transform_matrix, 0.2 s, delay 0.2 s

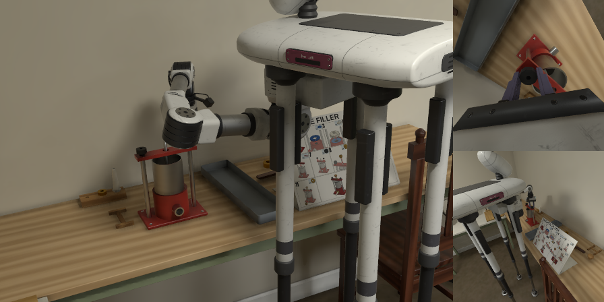R 564 131 259, 0 0 -100, -61 79 0, 33. Base. Camera -790 1124 894, 70 -60 -38, -66 -75 -5
matrix: -0.792 -0.610 0.004 0.564 -0.610 0.792 0.001 0.131 -0.004 -0.001 -1.000 0.259; gripper: 0.033
base: 0.000 0.000 0.000

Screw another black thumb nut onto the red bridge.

matrix: -0.973 0.230 -0.005 0.564 0.230 0.973 -0.001 0.129 0.005 -0.002 -1.000 0.259; gripper: 0.022
